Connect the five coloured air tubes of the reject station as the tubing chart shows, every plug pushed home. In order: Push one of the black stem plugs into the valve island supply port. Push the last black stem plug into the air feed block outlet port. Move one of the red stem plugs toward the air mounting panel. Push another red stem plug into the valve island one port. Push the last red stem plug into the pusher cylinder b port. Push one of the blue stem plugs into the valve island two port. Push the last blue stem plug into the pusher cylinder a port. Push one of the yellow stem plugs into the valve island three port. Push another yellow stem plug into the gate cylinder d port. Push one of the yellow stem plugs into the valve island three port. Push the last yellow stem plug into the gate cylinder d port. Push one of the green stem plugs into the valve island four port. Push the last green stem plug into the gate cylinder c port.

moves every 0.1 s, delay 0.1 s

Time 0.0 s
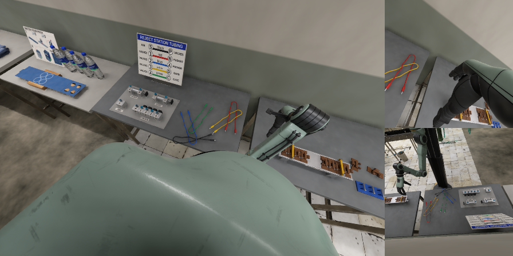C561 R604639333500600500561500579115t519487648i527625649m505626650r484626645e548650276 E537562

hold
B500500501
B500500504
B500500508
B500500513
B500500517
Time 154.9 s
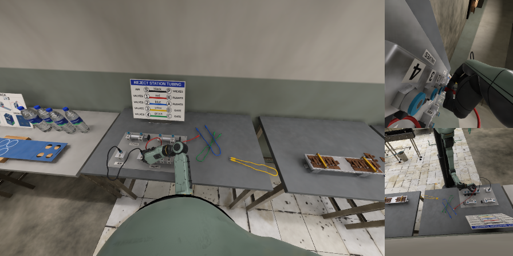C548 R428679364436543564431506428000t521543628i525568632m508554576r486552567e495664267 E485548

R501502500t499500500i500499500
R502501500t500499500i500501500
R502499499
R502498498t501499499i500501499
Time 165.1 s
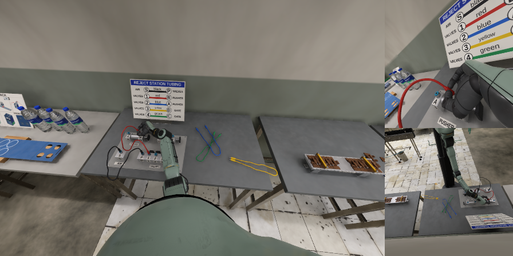C548 R401676406409541492491501600000t523542628i525567630m508554575r486552567e482650298 E485548

R500500499
Rt502508496i500490493m500500499r500501499
Rt502507497i500491494
Rm500500501
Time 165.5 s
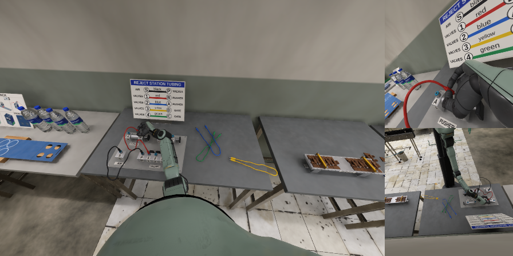C548 R401676406409541493492500600000t523542628i526567630m508554575r486552567e481650298 E485548

Rm500500501r500500501
R500500499
R501500498
R501501499
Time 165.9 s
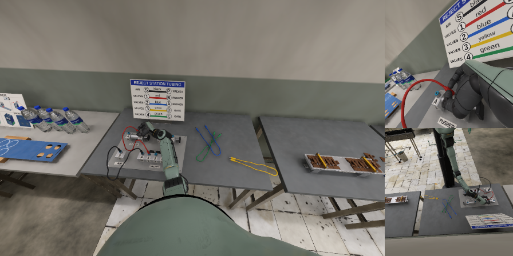C548 R401676406409541493492500600000t523542628i525567630m508554575r486552567e482651298 E485548

R500503500
R500504500
R500504500
R503504501496501500500t501510496i502489493r500499500
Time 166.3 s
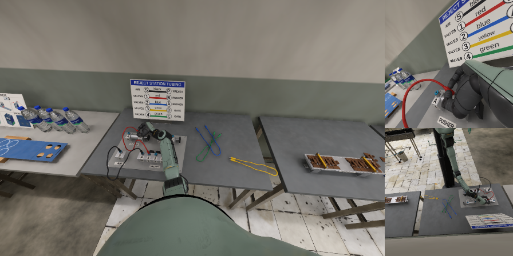C548 R401677406409541493492500600000t524542628i525567630m508554575r486552567e482651298 E485548

R507503501492503500500t501512495i503487492
R509503501494503500500t501515493i503485490
R508504500t501517492i504483488
R506504499t501519490i504481486
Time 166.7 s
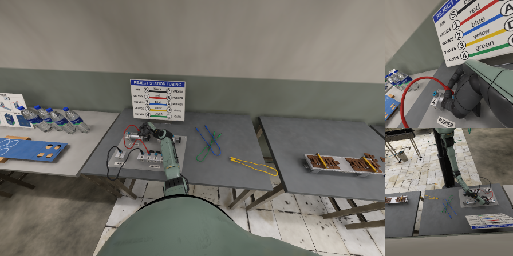C548 R403677406409540493495507600000t525542628i526567630m508554575r486552567e482651298 E485548

R504505499t501520489i504480485
hold
hold
hold
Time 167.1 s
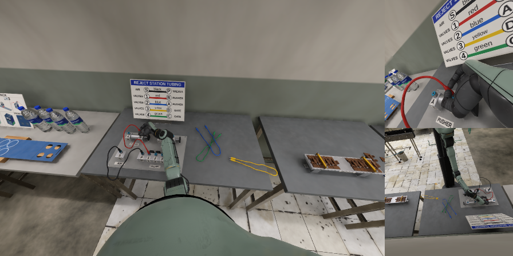C548 R404677407409540493495507600000t525542628i525567630m508554575r486552567e483651298 E485548

hold
R501500499
R501497499
R501494500t500518490i504482487
